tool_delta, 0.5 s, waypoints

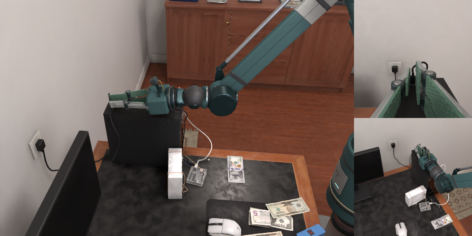R -234 759 1054, -98 17 13, 13 -1 99, 12. Camera 1065, 0 62 78, 100 0 0

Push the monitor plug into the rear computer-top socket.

R493500498500498500488
